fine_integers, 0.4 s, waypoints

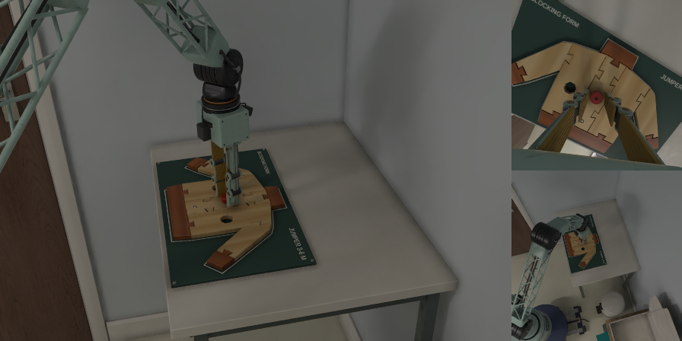R 595 604 52, 0 0 -100, 36 -93 0, 42. Base. Camera 441 -657 903, 15 83 -53, 98 -20 -3
59518,60415,5213,30852,5729,-19,4196,0,0,0

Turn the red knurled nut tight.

59537,60452,5202,30388,7830,-23,2698,6,-4,0
